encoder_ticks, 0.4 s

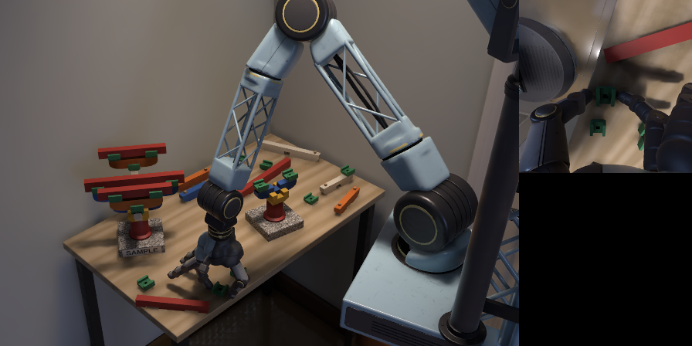R joints 18 43 34 130 -67 25 71, 538 95 24, 2 0 -100, 100 2 2, 43, tips 0 -34 175, 30 125 157, 0 32 178, -30 124 157. Torso joints 470. Camera -102 1186 1226, 36 -74 -56, -89 -45 1
2258,2542,2439,3527,1289,2336,2856,43,0,-34,175,30,125,157,0,32,178,-30,124,157,470

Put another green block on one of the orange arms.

2256,2539,2438,3529,1287,2333,2859,27,0,-26,176,30,125,157,0,22,178,-30,124,158,469
